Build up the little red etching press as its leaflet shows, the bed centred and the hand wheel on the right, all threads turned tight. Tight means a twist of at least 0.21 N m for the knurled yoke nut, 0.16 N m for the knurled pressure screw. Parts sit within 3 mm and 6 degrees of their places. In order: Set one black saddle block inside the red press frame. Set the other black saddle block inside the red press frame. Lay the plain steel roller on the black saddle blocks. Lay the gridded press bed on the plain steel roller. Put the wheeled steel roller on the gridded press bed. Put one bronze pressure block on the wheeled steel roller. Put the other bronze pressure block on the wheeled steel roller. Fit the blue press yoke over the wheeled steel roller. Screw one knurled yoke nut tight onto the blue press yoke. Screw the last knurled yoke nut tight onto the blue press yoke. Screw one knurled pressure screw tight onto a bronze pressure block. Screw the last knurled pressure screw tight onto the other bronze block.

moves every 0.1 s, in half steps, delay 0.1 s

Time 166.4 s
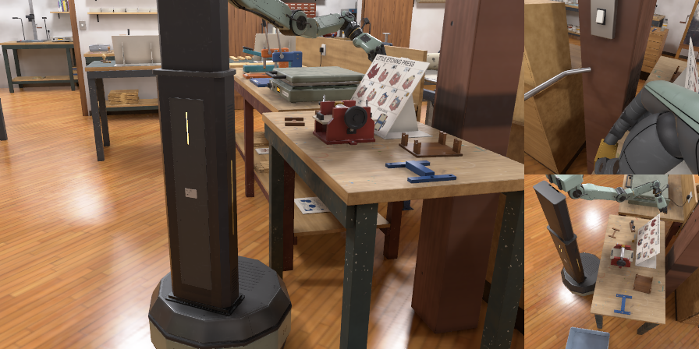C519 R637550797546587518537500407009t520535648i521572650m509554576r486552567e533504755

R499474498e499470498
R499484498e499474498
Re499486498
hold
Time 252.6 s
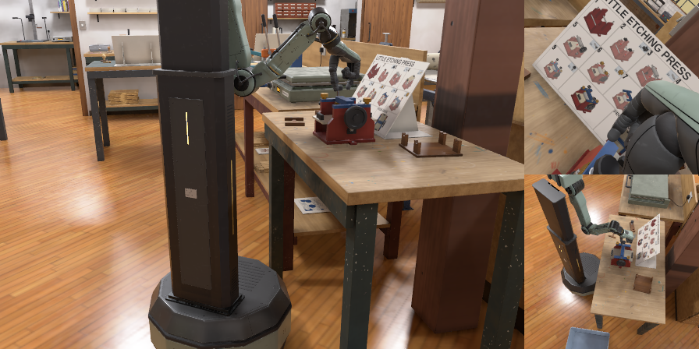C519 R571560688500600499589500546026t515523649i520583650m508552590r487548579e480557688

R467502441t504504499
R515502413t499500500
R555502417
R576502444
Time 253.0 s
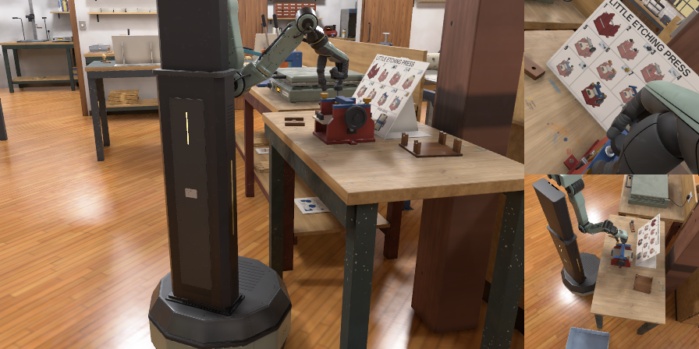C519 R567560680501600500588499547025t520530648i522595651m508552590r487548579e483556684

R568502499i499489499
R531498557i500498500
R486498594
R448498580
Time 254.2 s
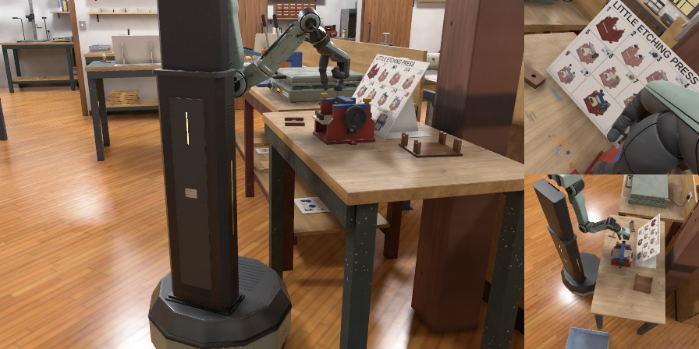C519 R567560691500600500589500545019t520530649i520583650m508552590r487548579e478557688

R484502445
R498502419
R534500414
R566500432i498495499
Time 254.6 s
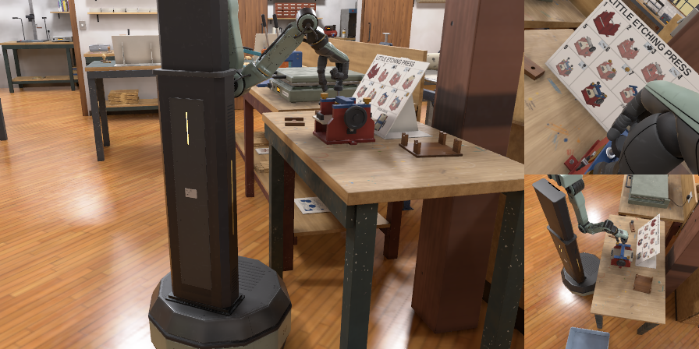C519 R566560681501600501588499547025t519530649i523594651m508552590r487548579e481557685

R574502475i499485498
R550500533i499495499
R510498584i499499500
R465498594
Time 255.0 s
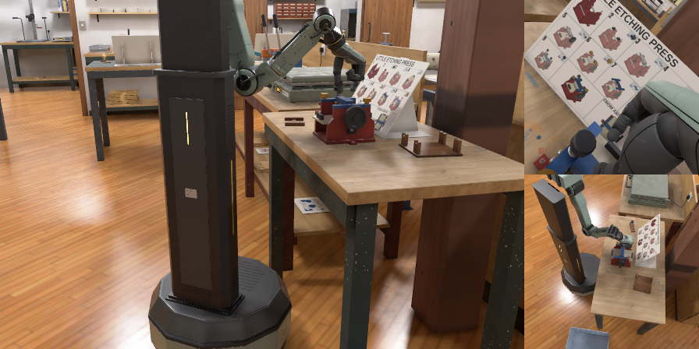C519 R578560679499600500589500545019t519529649i520582650m508552590r487548579e488555684

R432498568t509503500i500501500
R428498523t521512501
R450500464t509509499
R490502424t501502500
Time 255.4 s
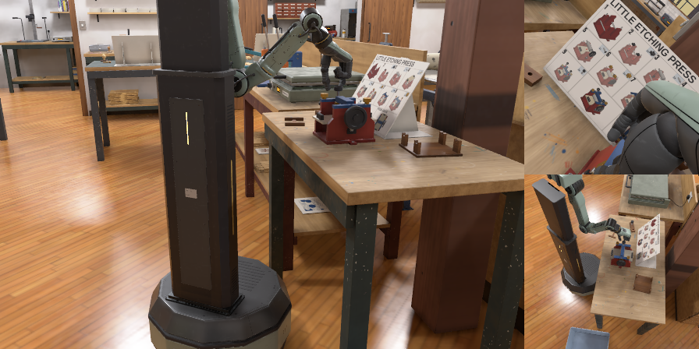C519 R565560688501600499589500546020t521529649i520583650m508552590r487548579e477557688

R536502413
R569502430t498499500i498497500
R576504471i498486499
R550500530
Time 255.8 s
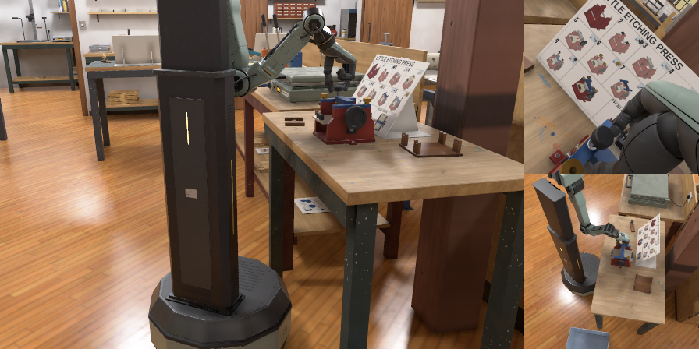C519 R574561674500600500589500546020t520530649i520585650m508552590r487548579e488555682

R507498584i499499500
R465498594
R432498568
R428498523t517513501
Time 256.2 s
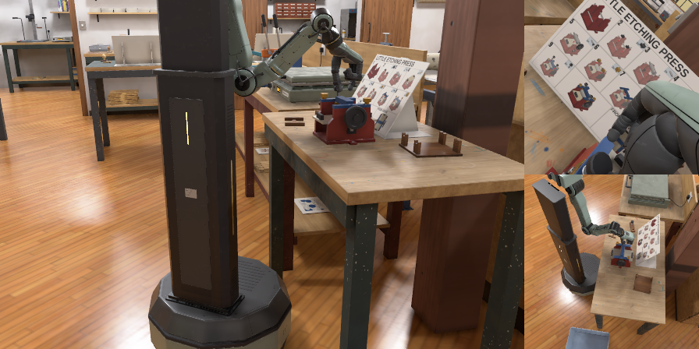C519 R573561687500600499589501546032t506516648i520583650m508552590r487548579e481557687

R449500465t509509500
R491502426t502502500
R537502412t500499500
R569502430i498499499
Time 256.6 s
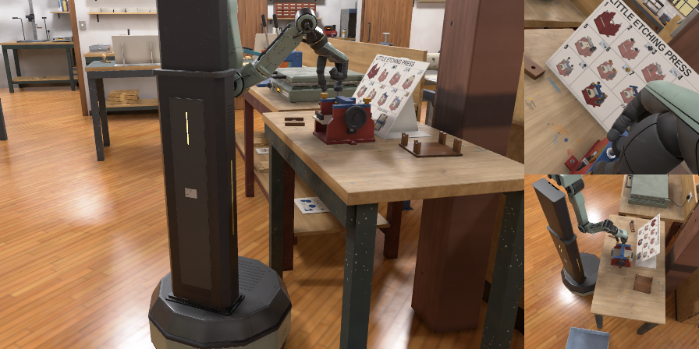C519 R565560682501600501588499548022t521530649i524589651m508552590r487548579e481557685

R576504468i497487498
R552500529
R508496583i500499500
R465498594
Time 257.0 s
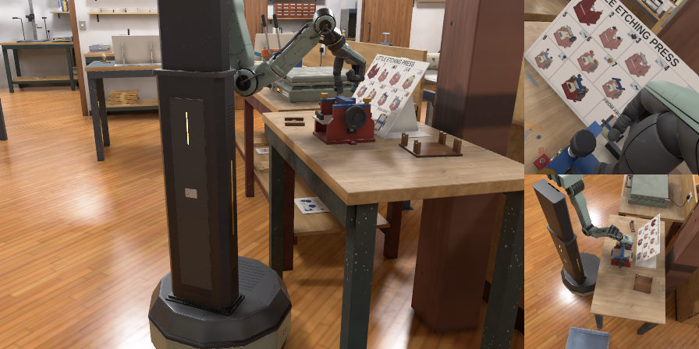C519 R578561679499600500589500546019t519529648i520583650m508552590r487548579e488555684

R432500568
R426498525t521512502
R449500465t510510500
R490502424t502502500
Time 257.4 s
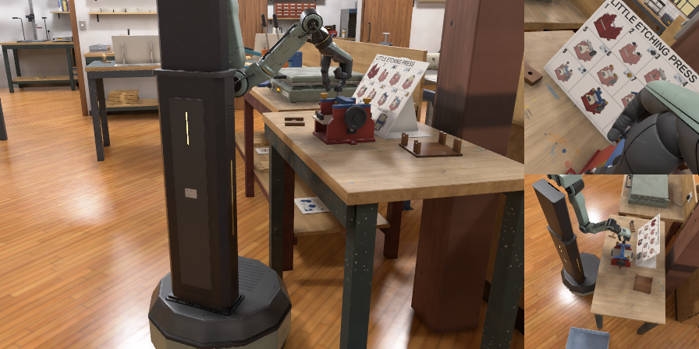C519 R566560688501600499589500546020t520529649i520583650m508552590r487548579e476558688

R536502410t499499500
R569500430t498499500i498499500
R587502456i493493499
R557502520i498494499
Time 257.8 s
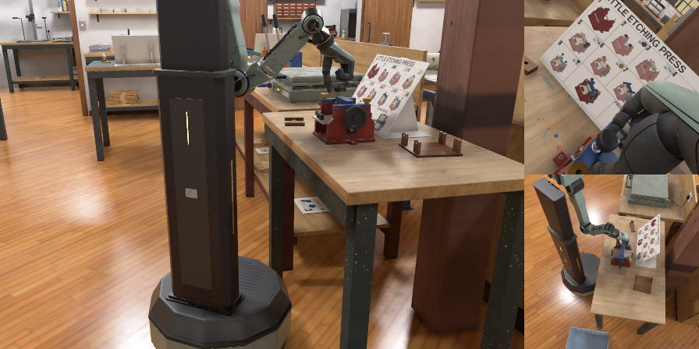C519 R573561675500600500588500547021t520529649i521586650m508552590r487548579e488555682

R510498579i499498500
R462496597
R427498572
R439500527t524506503
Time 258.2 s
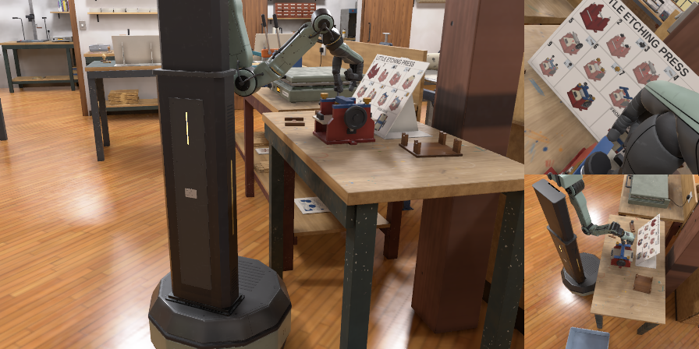C519 R574561686500600499589500546028t496520646i520583650m508552590r487548579e481557687

R491500471t518511500
R523500448t503503500
R521500463t499500500
Rt497499500
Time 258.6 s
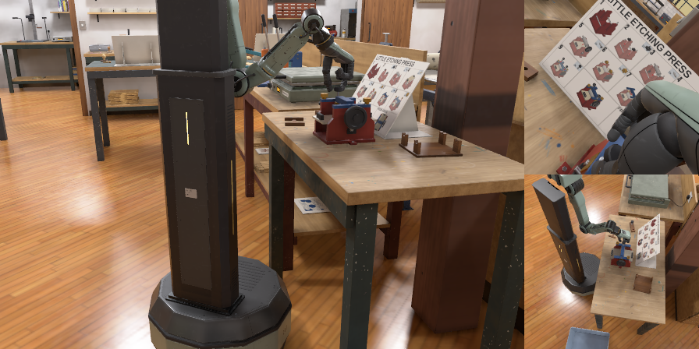C519 R571561682500600500589500546019t522530649i520583650m508552590r487548579e483557686

hold
Rt498500500
Rt499500500
hold
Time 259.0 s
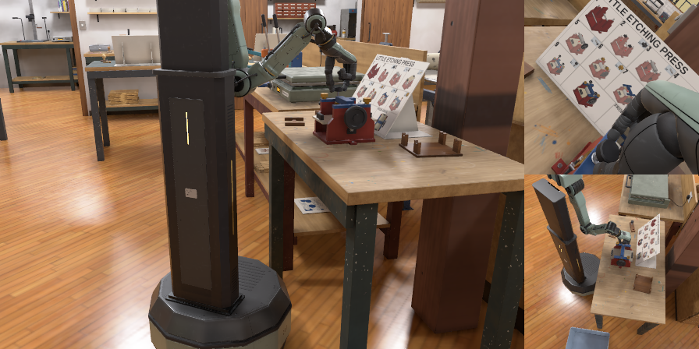C519 R571561682500600500589500546020t519529649i520583650m508552590r487548579e483557685

R505502496
hold
R498500501
hold
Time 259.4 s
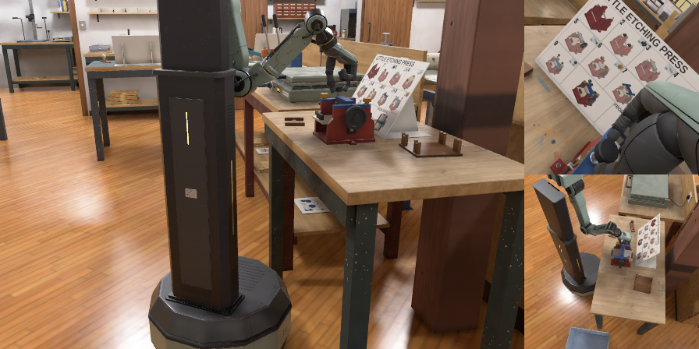C519 R572561681500600500589500545020t519529649i520583650m508552590r487548579e483556685

hold
Rt500503500i500496500
Rt500506500i501493500
Rt500501500i501493500
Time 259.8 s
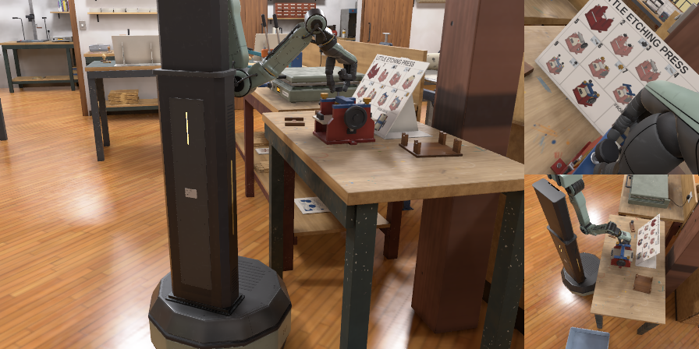C519 R572561681500600500589500545018t519530649i520581651m508552590r487548579e483557685

Ri501493500
Rt501508498i501492498m500500499
Rt502519495i503483494m500500497r500500497
Rt503529491i504475490m500500496r500500496
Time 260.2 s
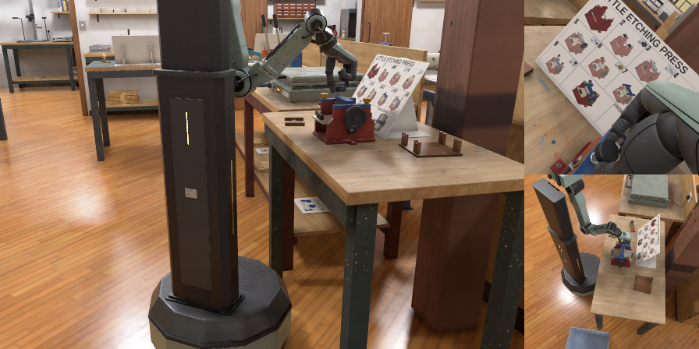C519 R572561682500600500589500545015t519531649i521577651m508552589r487548579e483557685

Rt503530490i504473489m500500496
Rt503529491i505473490m500500496r500500497
Rm500500496r500500497
Rm500500496r500500497
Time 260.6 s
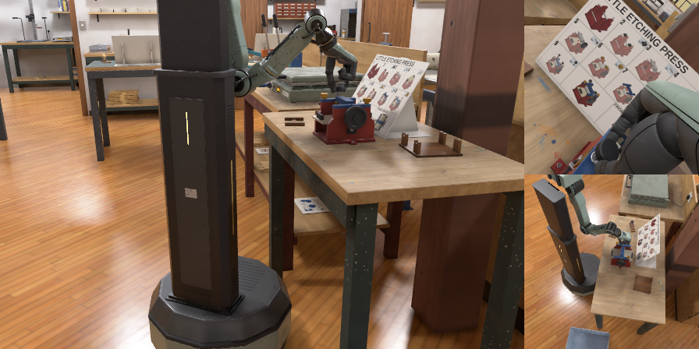C519 R572561681500600500589500545013t519532648i521576650m508553584r487548574e483557685

Rm500500496r500501497
hold
R500498503500502500500m500500497r500501497
R498498501500514500500t503529491m500501497r500501497
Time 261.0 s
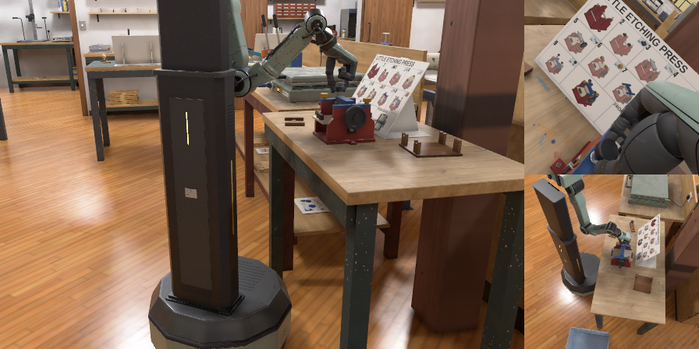C519 R572561681500600500589500545013t520532649i522576650m508553579r487549571e483557685

R498498501500528500500
R500498503500536500500
R500498503500536500500t506529491m500501499r500502499
R500498500500536500500
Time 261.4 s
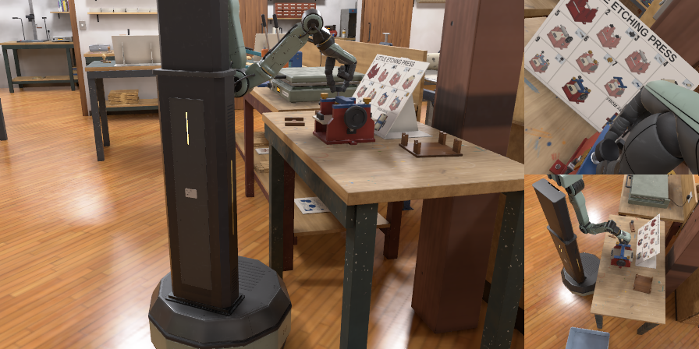C519 R571561682500600500597500525013t515533648i523576650m508554577r487550568e478557688

R500498500500538500500t510529491
R500498500499538498500t513529491
R500498500499534498500
R500498500500522500500
